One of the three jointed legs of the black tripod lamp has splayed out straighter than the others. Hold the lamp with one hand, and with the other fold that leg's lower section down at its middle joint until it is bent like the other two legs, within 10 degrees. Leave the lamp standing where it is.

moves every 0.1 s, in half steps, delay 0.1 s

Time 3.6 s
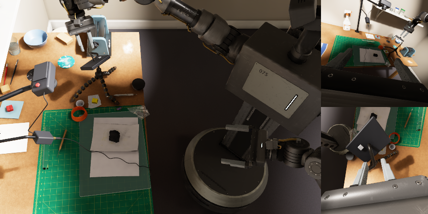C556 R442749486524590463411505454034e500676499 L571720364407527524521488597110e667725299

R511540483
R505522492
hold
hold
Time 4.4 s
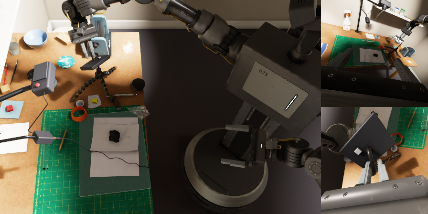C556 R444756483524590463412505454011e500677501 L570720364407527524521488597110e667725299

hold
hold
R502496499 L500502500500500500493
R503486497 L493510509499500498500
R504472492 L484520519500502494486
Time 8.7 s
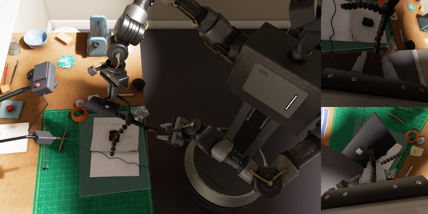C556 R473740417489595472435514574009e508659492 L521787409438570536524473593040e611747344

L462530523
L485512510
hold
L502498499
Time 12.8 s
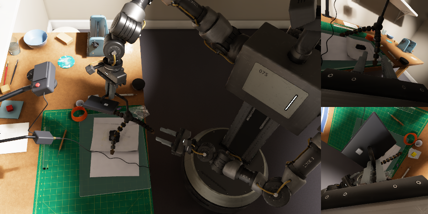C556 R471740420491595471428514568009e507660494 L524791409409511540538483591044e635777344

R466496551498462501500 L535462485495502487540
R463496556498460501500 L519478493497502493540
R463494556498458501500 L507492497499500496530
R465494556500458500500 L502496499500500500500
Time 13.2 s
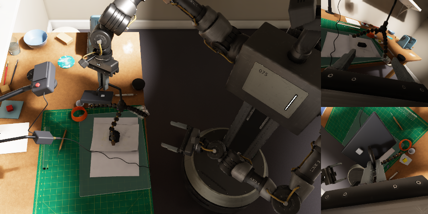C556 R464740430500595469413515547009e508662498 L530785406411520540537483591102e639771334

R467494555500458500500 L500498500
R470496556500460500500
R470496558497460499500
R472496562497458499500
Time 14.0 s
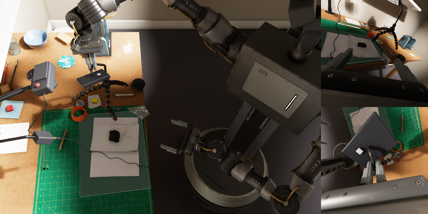C556 R451739453518595473402516492009e507660492 L530784406411519540537483591110e638771333

R478508566500460500500
R479520565500460500500
R481528563500462500500
R481538552502476499500
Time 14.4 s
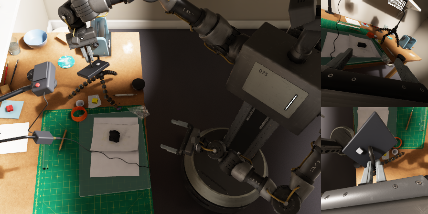C556 R447742466524594478408515464009e504663486 L530784406411519540537483591110e638771333

R484542538
R491540521
R495530510
R499518503
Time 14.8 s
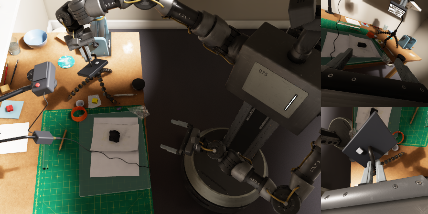C556 R444750473526595480411516458009e500670485 L530784406411519540537483591110e638771333

R503510501
R502504499498500501500
R502502499
hold
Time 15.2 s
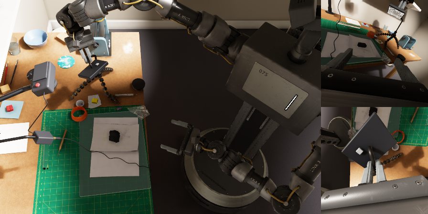C556 R444752473526595481411516458009e500671486 L530784406410519540537483591110e638771333

hold
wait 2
L498500501
hold
hold
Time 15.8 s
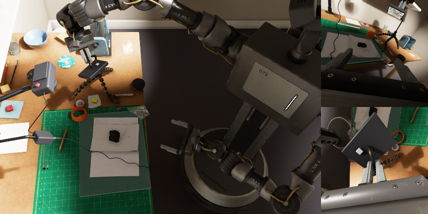C556 R444752473526595481411516458009e500671486 L530784406411519540537483591110e638771333

hold
R501502502500500500521
hold
hold
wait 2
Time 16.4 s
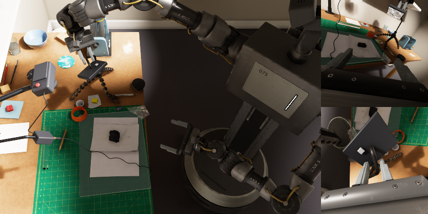C556 R444753473526595481411516458030e500672486 L530784406411519540537483591110e638771334

hold
R500490500
R497474503
R499448509
R505426513e514470491
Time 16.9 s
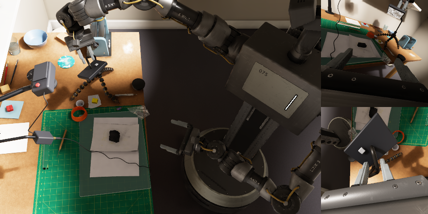C556 R443750473526595481411516458030e500670486 L530784406411519540537483591110e638771334

R520412514500500500540e523454494
R536412512500500500540
R544424509500500500540
R541444506499500498540
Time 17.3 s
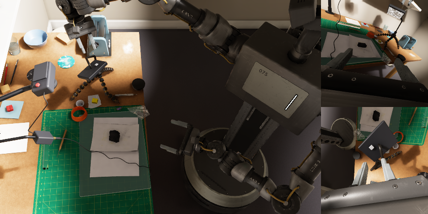C556 R446736476525595480410515458043e504662486 L530784406410519540537483591110e638771334

R529466504501500497540
R513486501501498497539
hold
R500500500500500500500
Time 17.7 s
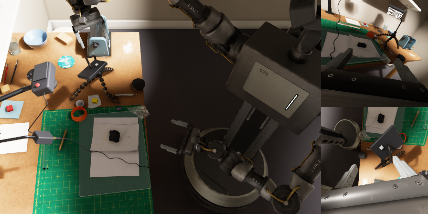C556 R452727477526595481411516458107e510655487 L530784406410519540537483591110e638771334

hold
hold
hold
L500500500
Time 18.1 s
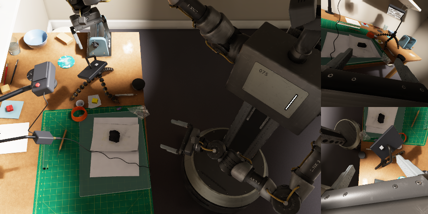C556 R452727477526595480411516458110e510655487 L530784406411519540537483591110e638771334

hold
R500500500
hold
hold
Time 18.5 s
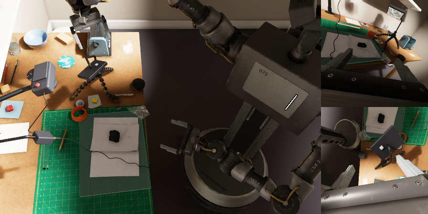C556 R452727477526595480411516458110e510655487 L530784406411519540537483591110e638771334

hold
hold
hold
hold
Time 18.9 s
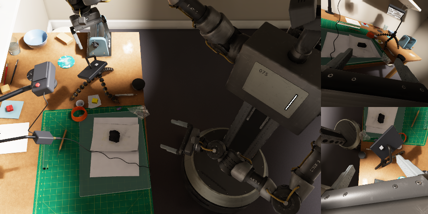C556 R452728477526595480411516458110e510655487 L530784406411519540537483591110e638771334

hold
hold
hold
hold
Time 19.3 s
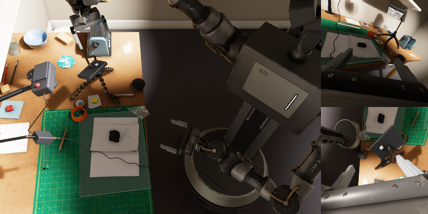C556 R452728477526595480411516458110e510655487 L530784406411519540537483591110e638771334

done
